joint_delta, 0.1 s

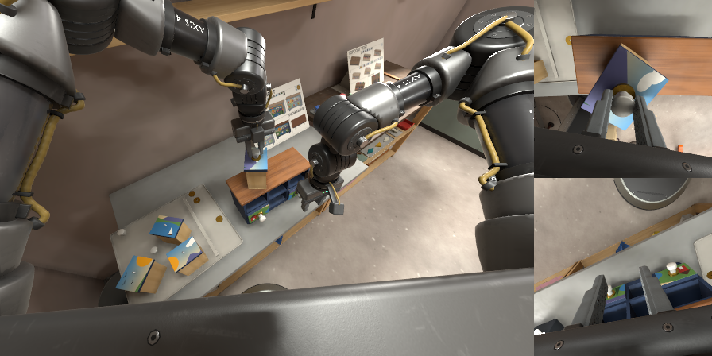R joints 104 22 -111 134 -70 -1 0, 375 -160 303, 0 0 -100, -34 94 0, 40. L joints 121 -9 -132 86 -44 33 -156, 538 -1 372, 0 -1 -100, 29 -96 1, 26. Torso joints 909. Base. Camera 123 -6 795, 59 -5 -81, -8 -100 0

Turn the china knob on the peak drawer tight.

R500500500501500500501500 L501501500502501499498517 B500500500
